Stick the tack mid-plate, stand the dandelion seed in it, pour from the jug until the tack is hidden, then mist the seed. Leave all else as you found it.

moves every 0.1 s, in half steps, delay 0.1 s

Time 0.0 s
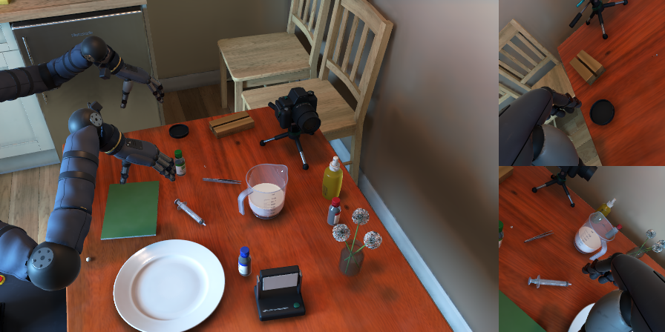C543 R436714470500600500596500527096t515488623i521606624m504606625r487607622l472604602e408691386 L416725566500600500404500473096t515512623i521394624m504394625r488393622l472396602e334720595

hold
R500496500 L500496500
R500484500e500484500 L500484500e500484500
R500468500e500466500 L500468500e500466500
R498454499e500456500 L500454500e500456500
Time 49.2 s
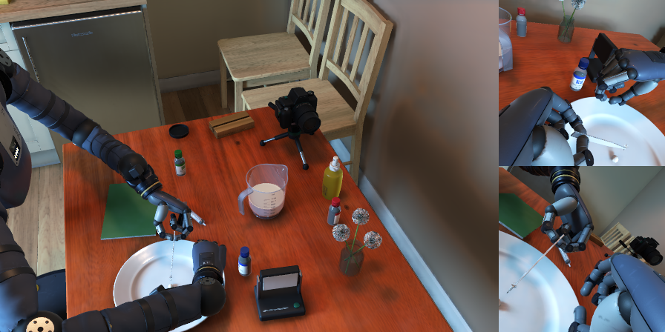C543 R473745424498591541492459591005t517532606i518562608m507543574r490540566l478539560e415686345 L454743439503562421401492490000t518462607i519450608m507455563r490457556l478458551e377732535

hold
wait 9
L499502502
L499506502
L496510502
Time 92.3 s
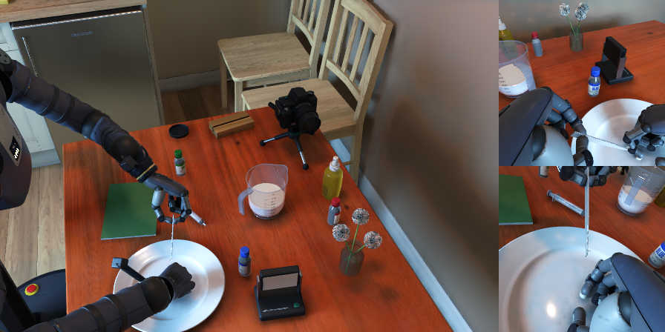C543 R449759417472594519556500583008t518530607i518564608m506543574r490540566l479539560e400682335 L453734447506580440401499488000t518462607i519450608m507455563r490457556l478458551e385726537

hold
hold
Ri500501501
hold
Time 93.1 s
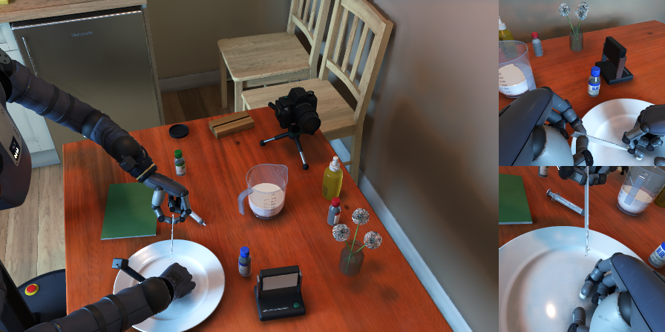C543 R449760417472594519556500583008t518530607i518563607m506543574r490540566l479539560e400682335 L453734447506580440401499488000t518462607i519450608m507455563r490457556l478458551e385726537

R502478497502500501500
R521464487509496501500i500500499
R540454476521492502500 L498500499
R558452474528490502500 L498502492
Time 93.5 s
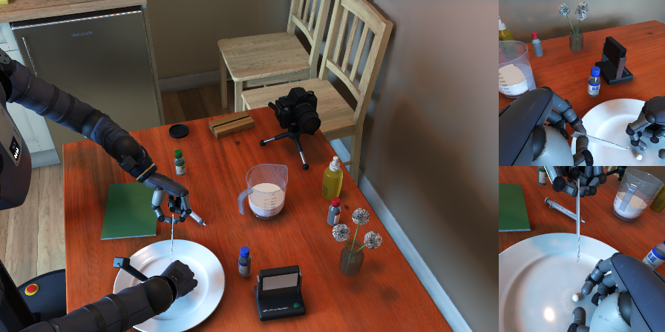C543 R452754415471593523555497584008t518530607i518564608m506543574r490540566l479539560e400680334 L453734447506580440401499488000t518462607i519450608m507455563r490457556l478458551e385726537

R571456480533490501500e524530518 L498504484
R578470499535488502500e543552536 L498506474
R578486517534488504500 L496510466
R564496524527490503500 L497512464
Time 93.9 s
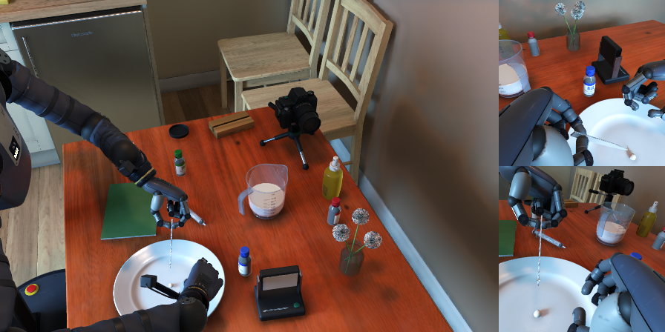C543 R465746413468586540549479585008t518530607i518564608m506543574r490540566l479539560e405686338 L453735444506580440401499488000t518462607i519450608m507455563r490457556l478458551e386726535

R545500519519494501500 L497514472
R522500510510498500500 L497514483
R507500504 L497516493
L498512499
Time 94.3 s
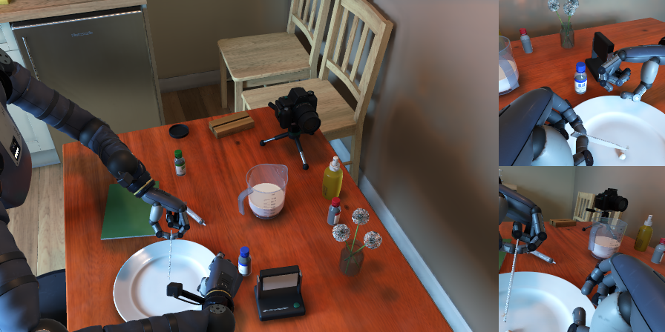C543 R475745418464578551545467583008t518530607i518564608m506543574r490540566l479539560e412696348 L453738438506580440401499488000t518462607i519450608m507455563r490457556l478458551e386727530

L500510500
hold
hold
hold
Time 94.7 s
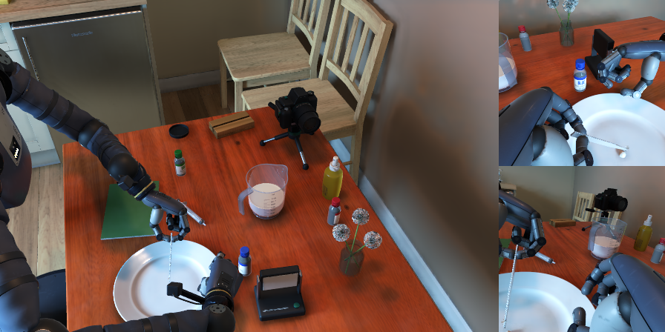C543 R475745418464578551545467583008t518530607i518564608m506543574r490540566l479539560e413697348 L453740437506580440401499488000t518462607i519450608m507455563r490457556l478458551e385728529

L499506502
L501512503
L502512501
L500506500
L500506500
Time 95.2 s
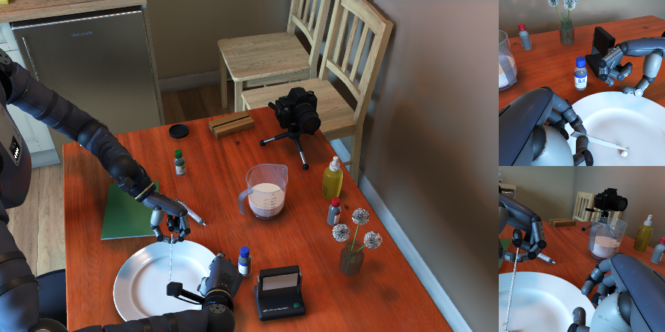C543 R475745418464578551545467583008t518530607i518564608m506543574r490540566l479539560e413696348 L453742438506580440401499488000t518462607i519450608m507455563r490457556l478458551e384729530

L500506500
L499506502
L501504503
L501504503
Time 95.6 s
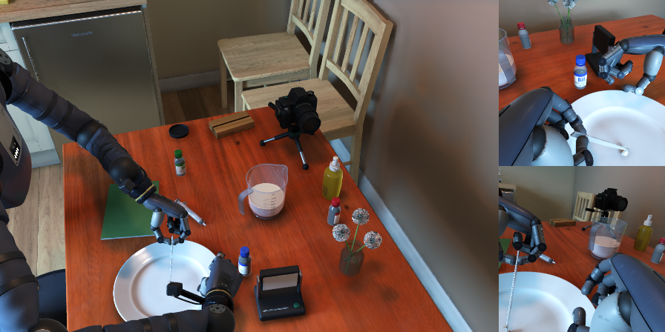C543 R475745418464578551545467583008t518530607i518564608m506543574r490540566l479539560e413696348 L453743438506580440401499488000t518462607i519450608m507455563r490457556l478458551e384729530

L499504502
L499504502
L500502500
hold
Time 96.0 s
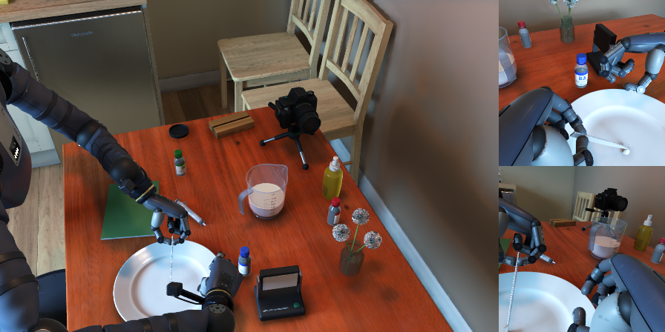C543 R475745418464578551545467583008t518530607i518564608m506543574r490540566l479539560e413696348 L453744438506580440401499488000t518462607i519450608m507455563r490457556l478458551e383729530

hold
hold
L498498499
L499494497
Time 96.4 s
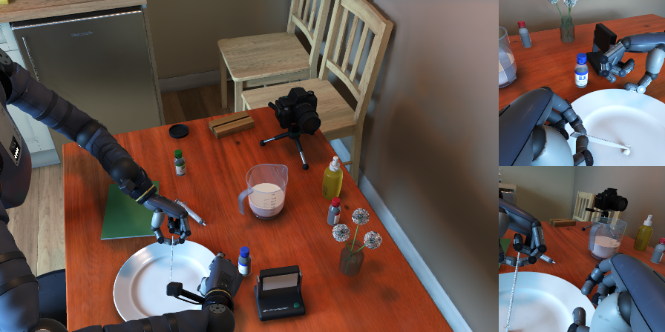C543 R475745418464578551545467583008t518530607i518564608m506543574r490540566l479539560e413696348 L453744438506580440401499488000t518462607i519449608m507455563r490457556l478458551e383729530

L499494497
L501494498
L500496500
hold
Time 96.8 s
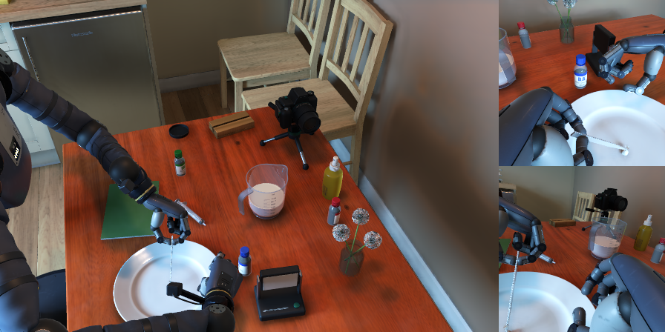C543 R475745418464578551545467583008t518530607i518564608m506543574r490540566l479539560e413696348 L453743438506580440401499488000t518462607i519450608m507455563r490457556l478458551e384729530

hold
L500498500
L500494500t501488493i503513489
L500492500
L500492500
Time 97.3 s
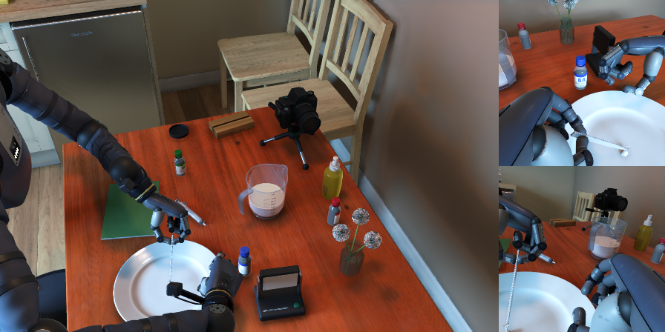C543 R475745418464578551545467583008t518530607i518564608m506543574r490540566l479539560e413696348 L453742438506580440401499488000t518462607i519450608m507455563r490457556l478458551e384729529

hold
hold
hold
L498502499
L498504499
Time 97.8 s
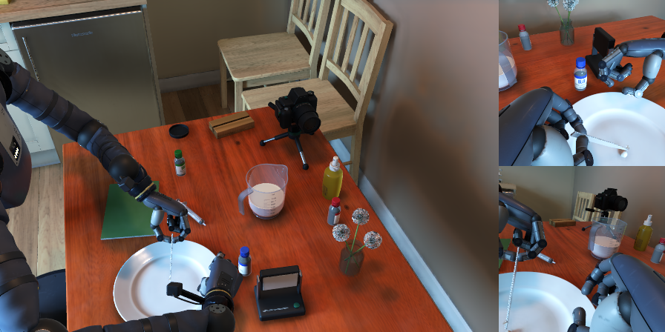C543 R475745418464578551545467583008t518530607i518564608m506543574r490540566l479539560e413696348 L453742438506580440401499488000t518462607i519450608m507455563r490457556l478458551e384729529

L499506502
L499506502
L500506500
L500506500
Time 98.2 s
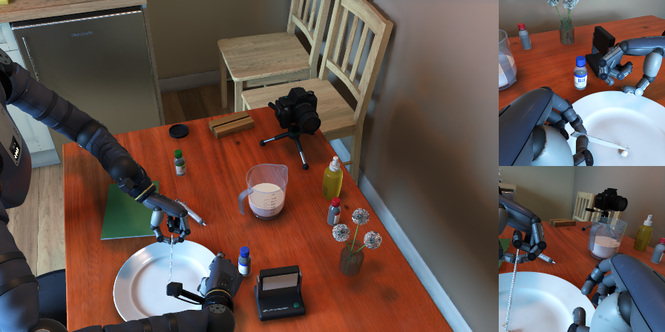C543 R475745418464578551545467583008t518530607i518564608m506543574r490540566l479539560e413696348 L453743438506580440401499488000t518462607i519450608m507455563r490457556l478458551e384729529

L499506502
L501506503
L501506503
L501506503
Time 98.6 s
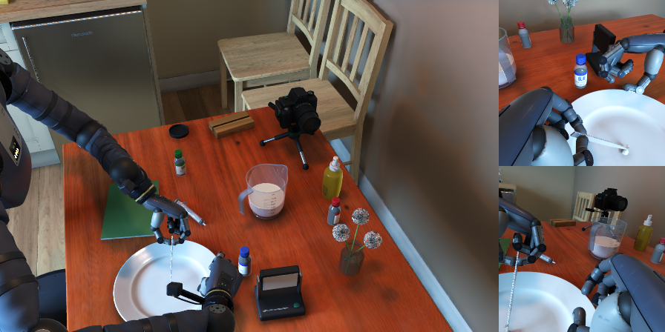C543 R475745418464578551545467583008t518530607i518564608m506543574r490540566l479539560e413696348 L453744438506580440401499488000t518462607i519450608m507455563r490457556l478458551e383729530

hold
hold
hold
L498498499
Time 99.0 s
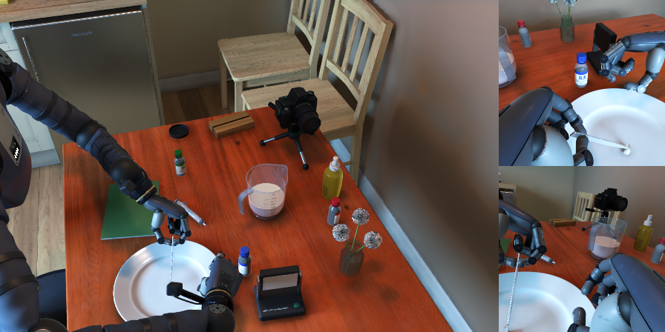C543 R475745418464578551545467583008t518530607i518564608m506543574r490540566l479539560e413696348 L453745438506580440401499488000t518462606i519450608m507455563r490457556l478458551e383730530

L498496496
hold
L501498498
hold
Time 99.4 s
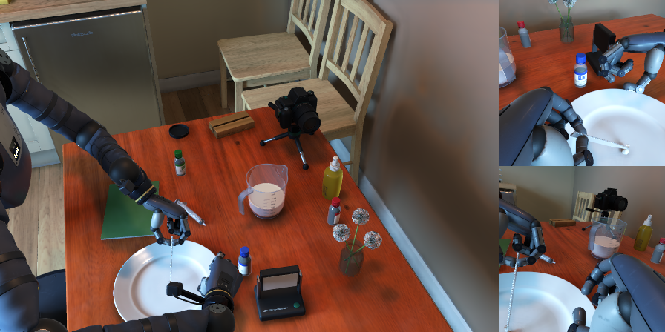C543 R475745418464578551545467583008t518530607i518564608m506543574r490540566l479539560e413696348 L453744438506580440401499488000t518462606i519450608m507455563r490457556l478458551e383730529

hold
L498498499
L498496499
Le508494503
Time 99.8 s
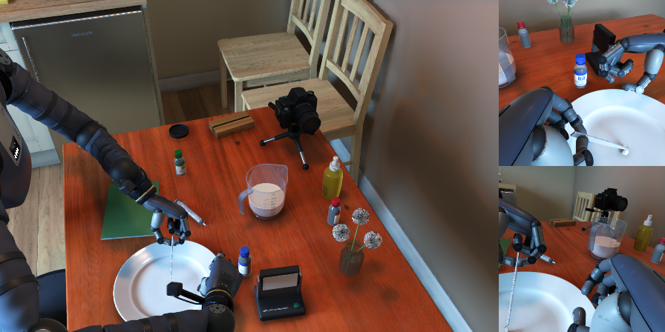C543 R475745418464578551545467583008t518530607i518564608m506543574r490540566l479539560e413696348 L453744438506580440401499488000t518462607i519450608m507455563r490457556l478458551e383729529

hold
L500500500
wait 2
L500494500
L500488500
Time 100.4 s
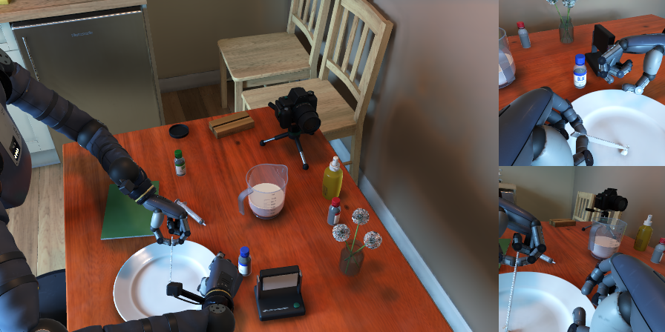C543 R475745418464578551545467583008t518530607i518564608m506543574r490540566l479539560e413697348 L453744437506580440401499488000t518462607i519450608m507455563r490457556l478458551e384729530

L501478503
L501474503
L499482502
hold
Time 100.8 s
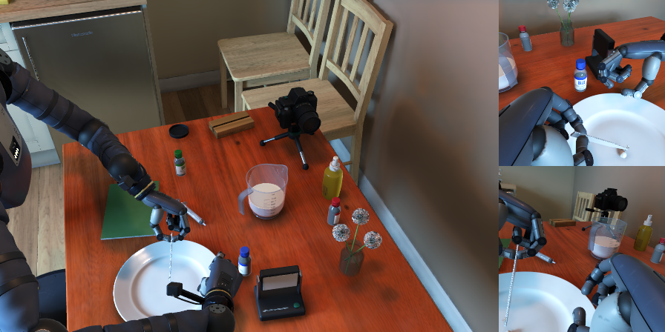C543 R475745418464578551545467583008t518530607i518564608m506543574r490540566l479539560e413697348 L453740438506580440401499488000t518462607i519450608m507455563r490457556l478458551e385728530

L500508500
L500516500t501489494i503512490
L500516500
L500510500
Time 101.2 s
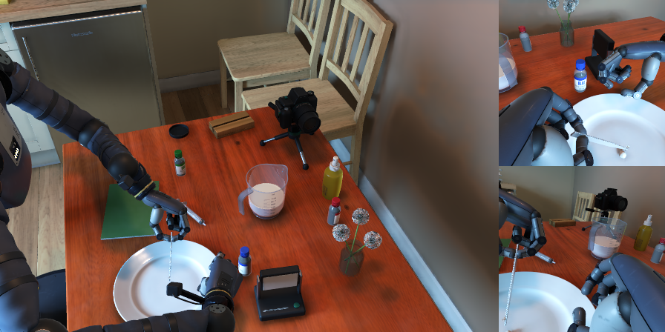C543 R475745418464578551545467583008t518530607i518564608m506543574r490540566l479539560e413697348 L453741438506580440401499488000t518462607i519450608m507455563r490457556l478458551e385728530

hold
hold
hold
L500504500
L500506500
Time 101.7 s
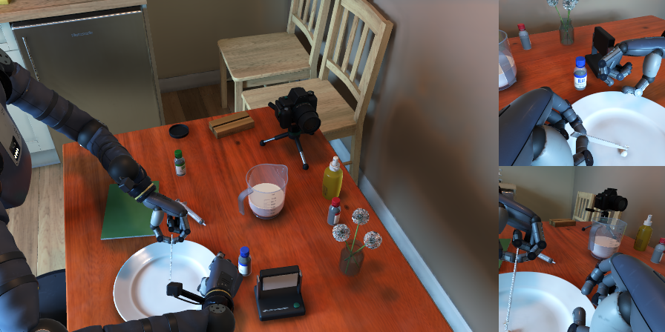C543 R475745418464578551545467583008t518530607i518564608m506543574r490540566l479539560e413697348 L453742438506580440401499488000t518462607i519450608m507455563r490457556l478458551e384729530

L500508500
L499506502
L499506502
L499506502
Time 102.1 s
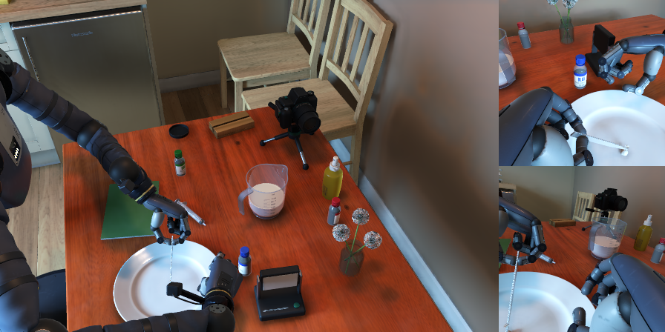C543 R475745418464578551545467583008t518530607i518564608m506543574r490540566l479539560e413697348 L453744438506580440401499488000t518462607i519450608m507455563r490457556l478458551e384729530

L501506503
L501504503
hold
hold
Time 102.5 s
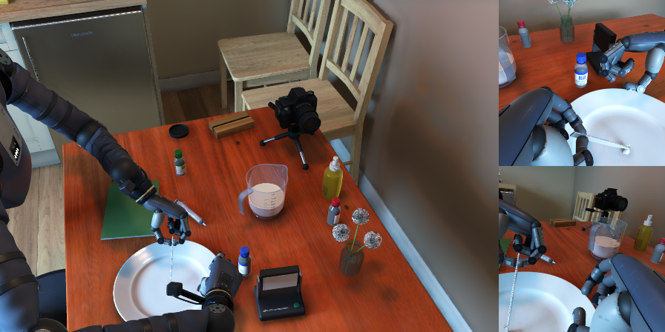C543 R475745418464578551545467583008t518530607i518564608m506543574r490540566l479539560e413697348 L453745438506580440401499488000t518462606i519449608m507455563r490457556l478458551e383729530

hold
hold
L499498497
L499496497
hold
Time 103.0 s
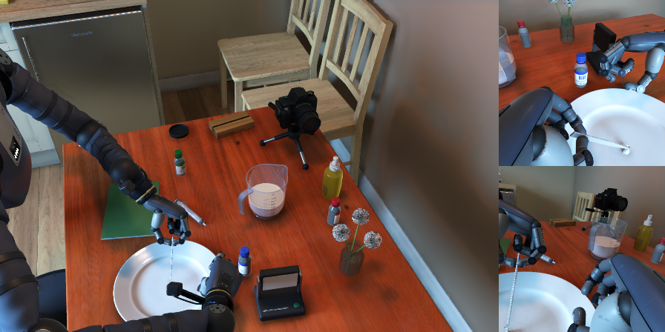C543 R475745418464578551545467583008t518530607i518564608m506543574r490540566l479539560e413697348 L453744438506580440401499488000t518462606i519449608m507455563r490457556l478458551e383729530

hold
hold
Lt501490495i503511492
Lt501491495i502510492
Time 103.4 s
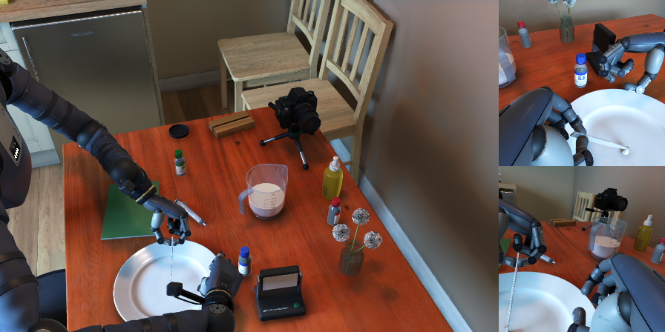C543 R475745418464578551545467583008t518530607i518564608m506543574r490540566l479539560e413697348 L453744438506580440401499488000t518462607i519450608m507455563r490457556l478458551e383729530

Lt501492496i502510493
Li502509493
Lt501493496
Lt500493497
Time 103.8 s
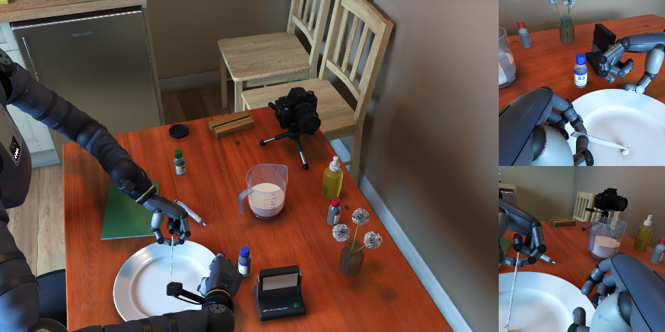C543 R475745418464578551545467583008t518530607i518564608m506543574r490540566l479539560e413697348 L453744438506580440401499488000t518462607i520450608m507455563r490457556l478458551e384729530

Li501508494
hold
hold
Lt501493497
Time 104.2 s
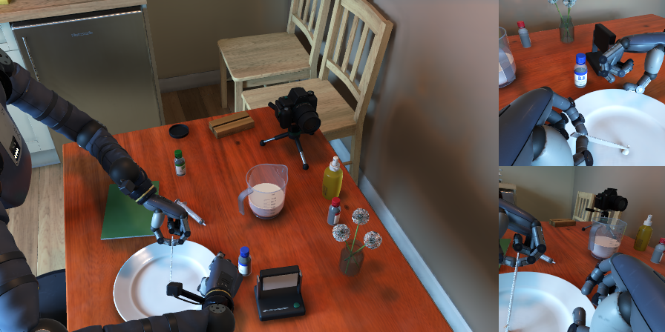C543 R475745418464578551545467583008t518530607i518564608m506543574r490540566l479539560e413697348 L453744438506580440401499488000t517462607i521450608m507455563r490457556l478458551e384729530

hold
Lt501495497i500507495
Lt501495498i500506496
Lt501496498
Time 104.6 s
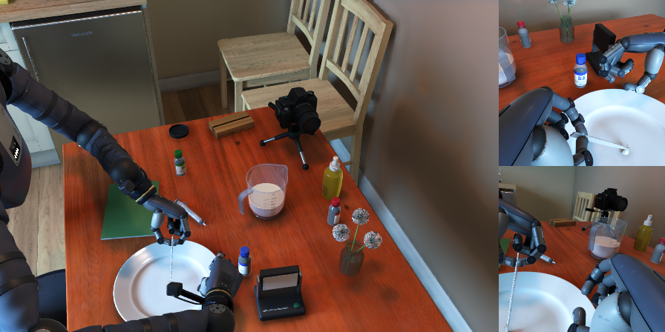C543 R475745418464578551545467583008t518530607i518564608m506543574r490540566l479539560e413697348 L453744438506580440401499488000t517462607i520450608m507455563r490457556l478458551e383729530

Li500505496
hold
Lr499500501l501500501
Li501504497m500500501
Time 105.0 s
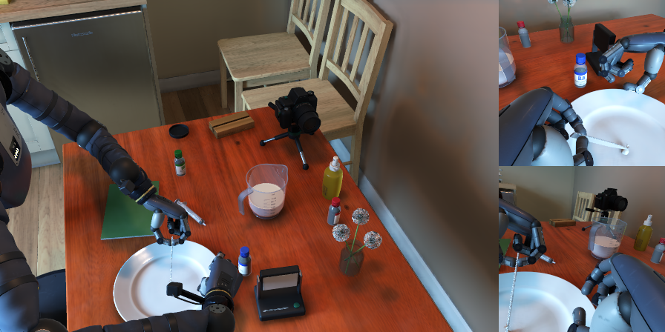C543 R475745418464578551545467583008t518530607i518564608m506543574r490540566l479539560e413697348 L453744438506580440401499488000t517463607i519450608m507455563r490457556l478458551e384729530

hold
hold
Lt501496499m500500501r500500501l500500501
Lt501497499i500504498m500501502r500501501
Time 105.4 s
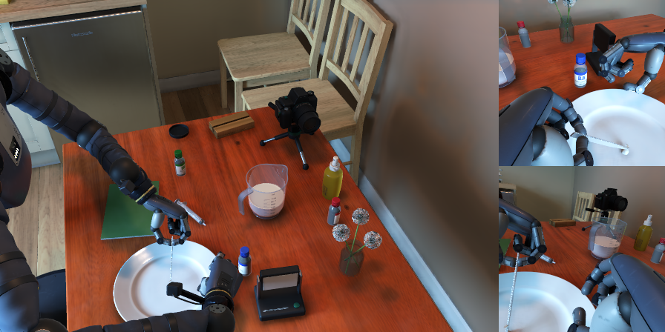C543 R475745418464578551545467583008t518530607i518564608m506543574r490540566l479539560e413697348 L453744438506580440401499488000t517462607i520450608m507455564r489457557l478458552e384729530

Lr500501502l501501502
Li500503498m500501502
hold
Lm500500502r500500501l500500501
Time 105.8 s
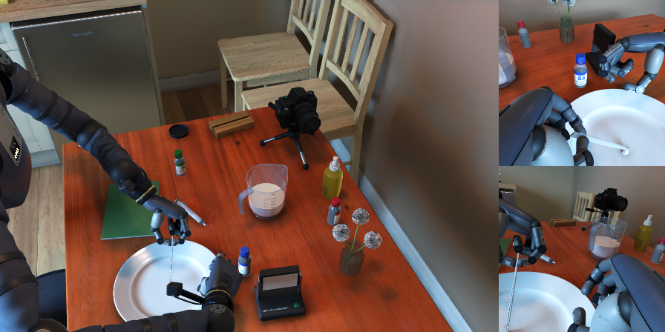C543 R475745418464578551545467583008t518530607i518564608m506543574r490540566l479539560e413697348 L453744438506580440401499488000t518463607i519449608m507456566r490458559l479459554e384729530

hold
hold
L499500502
L499500504
L500500507
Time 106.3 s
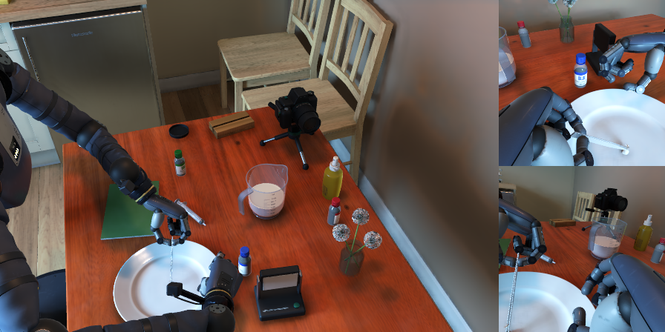C543 R475745418464578551545467583008t518530607i518564608m506543574r490540566l479539560e413697348 L453744438506580440401499488000t518463607i519449608m507456567r490458560l478459554e383729530

L502498508
L501494513
L502488516
L501482520
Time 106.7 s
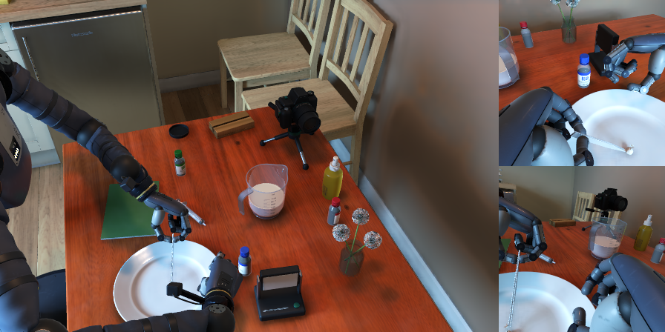C543 R475745418464578551545467583008t518530607i518564608m506543574r490540566l479539560e413697348 L453744440506580440401499488000t518463607i519449608m507456567r490458560l478459554e383729531

L500478522
L501480520
L501484513i501503499m500500501r500501501l501501501
hold
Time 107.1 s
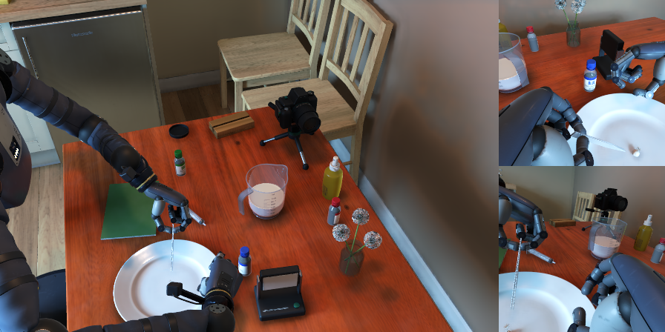C543 R475745418464578551545467583008t518530607i518564608m506543574r490540566l479539560e413697348 L453739444506580440401499488000t518463607i519449608m507456567r490458560l478459554e384728535

L499498502
Li500503498
hold
R500496500 L502496501503502499500
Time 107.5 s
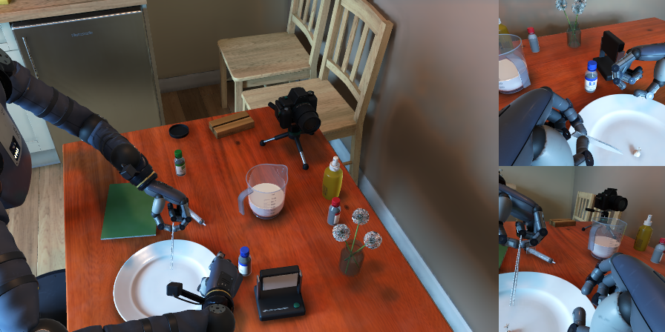C543 R475745418464578551545467583008t518530607i518564608m506543574r490540566l479539560e413697348 L453739445506580440401499488000t518463607i519449608m507456568r490459561l479460555e384728535

R497480501494504498500 L505476503506506499500e523478508
R495460504489508495500 L509450504509514497500
R496434507481514492500 L514420507515522496500
R493412510475518490500 L519398511521526495500
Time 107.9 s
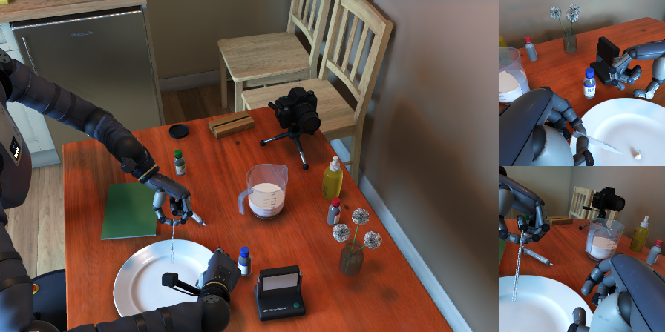C543 R474740418468582547548471583008t518530607i518564608m506543574r490540566l479539560e411693345 L454732446503583444400501496000t518463607i519449608m507456568r490459561l479460555e388723537

R493402510472518488500 L522388510522530493500
R492402512472518488500 L522388510522530493500
R493402510472520488500 L523394513522530493500
R493402510473520489500 L522404517521530490500e545412504
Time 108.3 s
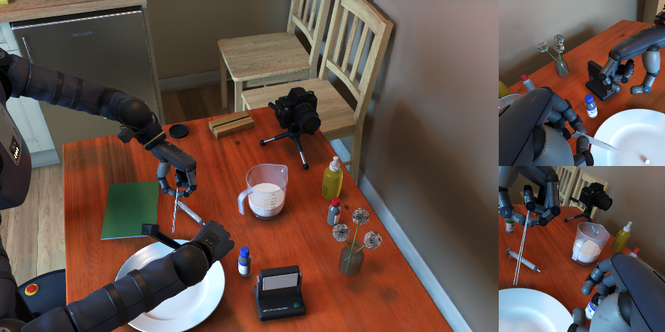C543 R474719420481593533557483580008t518530607i518564608m506543574r490540566l479539560e407679338 L459709449497591459402505518000t518463607i519449608m507456568r490459561l479460555e402707537

R492404512472520491500 L521418522519530489500e535420509
R494404513471520490500 L524430526518530488500
R495404514472520488500 L525444531516530487500
R495408511473520489500 L524456536516530484500
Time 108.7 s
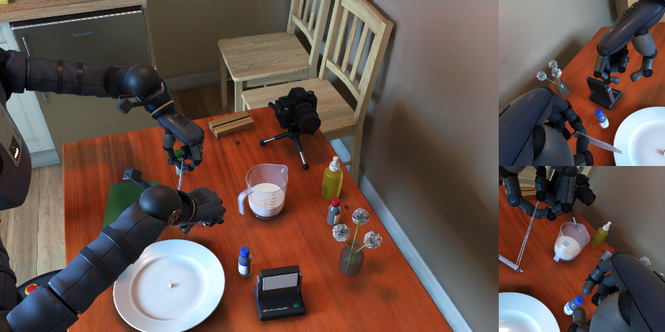C543 R473699421493599514568494573008t518530607i518564608m506543574r490540566l479539560e408673338 L464692454497596473409508540000t518463607i519449608m507456568r490459561l479460555e410690539

R494426508478516493500e541486525 L526470540514530483500
R497448508485510494500 L526482544512532482500
R499474504492506497500 L525492548512532482500
R499492502 L527498550511532481500
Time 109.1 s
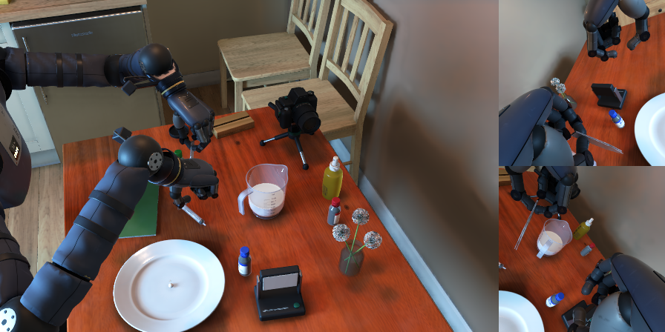C543 R472685422500600501575499566008t518530607i518564608m506543574r490540566l479539560e416670343 L469686463505599484422514562000t518463607i519449608m507456568r490459561l479460555e411683543

L526500551512530479500
L526500551512530479500
L526500551511532481500
L525500553511532481500
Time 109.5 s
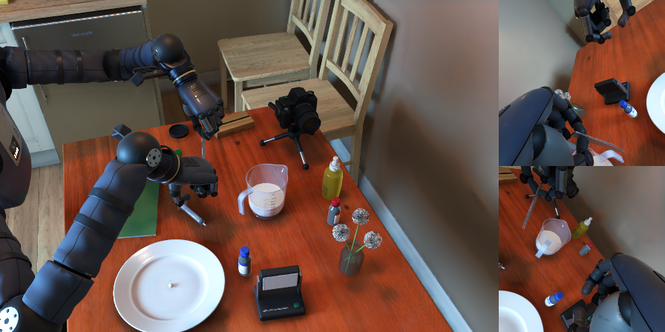C543 R472684422500600500575500566008t518530607i518564608m506543574r490540566l479539560e417670343 L475686475516598490441518579000t518463607i519449608m507456568r490459561l479460555e408682549

L526502551512532479500
L526504551512532479500
L521510551512530479500
L520520549512528479500
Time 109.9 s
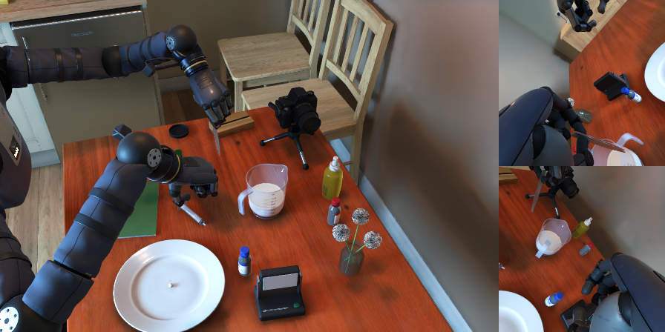C543 R472684422500600500575500566008t518530607i518564608m506543574r490540566l479539560e417670343 L481686486529595493464518592000t518463607i519449608m507456568r490459561l479460555e406682554

L515534546511528476500
L510546546510526475500
L504558544511524473500
L501570542509524472500
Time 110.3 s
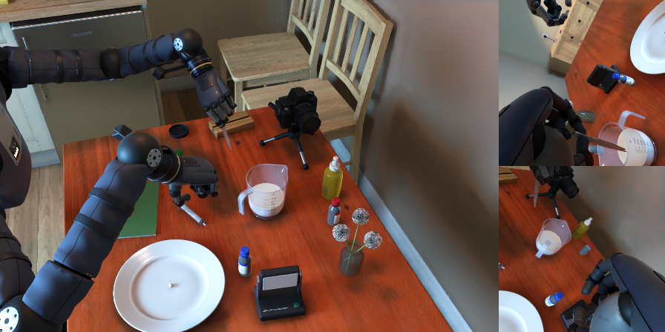C543 R472684422500600500575500566008t518530607i518564608m506543574r490540566l479539560e417670343 L484695496544589494486514598000t518463607i519449608m507456568r490459561l479460555e402687558

L499584538509524470500
L494596537509522470500
L491606535507520468500
L489608534507520468500
